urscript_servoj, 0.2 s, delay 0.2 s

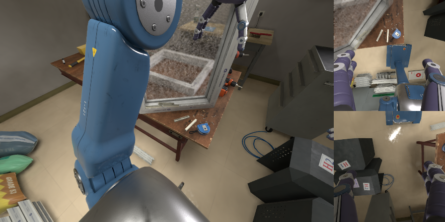R joints 161 0 81 0 -79 -90, 548 -225 343, 0 0 -100, 0 100 0, 126, tips 0 -75 146, 12 74 147, -12 74 147. L joints 156 0 48 0 -107 90, 550 225 482, 0 0 -100, 0 -100 0, 126, tips 0 75 145, 12 -74 147, -12 -74 147. Torso joints 754. Camera 136 54 614, 47 46 -75, 69 -73 -1
servoj([2.8162, 0.0001, 1.4164, -0.0001, -1.3821, -1.5708]) # right
rq_move(0) # right
set_thumb([0.000, -0.075, 0.146]) # right
set_index([0.012, 0.074, 0.147]) # right
set_middle([-0.012, 0.074, 0.147]) # right
servoj([2.7297, 0.0000, 0.8432, 0.0000, -1.8697, 1.5708]) # left
rq_move(0) # left
set_thumb([0.000, 0.075, 0.145]) # left
set_index([0.012, -0.074, 0.147]) # left
set_middle([-0.012, -0.074, 0.147]) # left
set_torso([0.754])

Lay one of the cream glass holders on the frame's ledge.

servoj([2.7715, -0.0011, 1.3664, 0.0462, -1.4188, -1.5343]) # right
rq_move(37) # right
set_thumb([0.000, -0.063, 0.146]) # right
set_index([0.012, 0.062, 0.147]) # right
set_middle([-0.012, 0.062, 0.147]) # right
servoj([2.7457, 0.0006, 0.9021, -0.0005, -1.8291, 1.5704]) # left
rq_move(35) # left
set_thumb([0.000, 0.063, 0.145]) # left
set_index([0.012, -0.062, 0.147]) # left
set_middle([-0.012, -0.062, 0.147]) # left
